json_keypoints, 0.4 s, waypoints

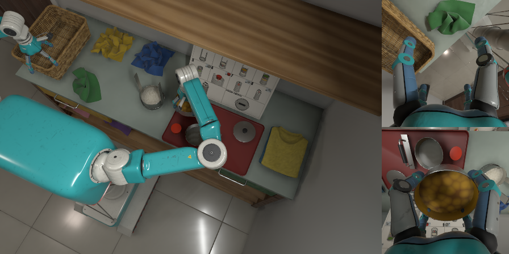R 418 -364 243, 0 -1 -100, 71 70 0, 103, tips 0 -57 124, 59 0 124, 0 59 124, -57 0 123. L 339 298 275, -1 0 -100, 0 -100 0, 126, tips 0 73 123, 73 0 123, 0 -73 123, -73 0 123. Base. Camera -44 -582 1330, 31 14 -94, 40 -92 0
{"right": {"points": [417.2, -362.3, 362.6, 373.8, -406.7, 242.9, 461.6, -320.7, 242.3], "thumb": [0.0, -56.9, 123.5], "index": [59.4, 0.0, 123.5], "middle": [0.0, 59.4, 123.6], "ring": [-56.7, 0.0, 123.2]}, "left": {"points": [339.3, 298.4, 395.0, 338.9, 225.0, 275.2, 338.4, 371.1, 274.8], "thumb": [0.0, 72.7, 123.1], "index": [72.8, 0.0, 123.1], "middle": [0.0, -72.8, 123.1], "ring": [-72.8, 0.0, 123.1]}, "base": [0.0, 0.0, 0.000]}

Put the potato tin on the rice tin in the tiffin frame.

{"right": {"points": [448.0, -212.0, 385.2, 410.4, -249.8, 264.9, 487.5, -174.2, 265.5], "thumb": [0.0, -38.1, 123.1], "index": [28.4, 0.0, 122.2], "middle": [0.0, 27.7, 122.2], "ring": [-25.8, 0.0, 120.2]}, "left": {"points": [339.3, 298.7, 395.0, 338.8, 225.2, 275.2, 338.2, 371.3, 274.7]}}
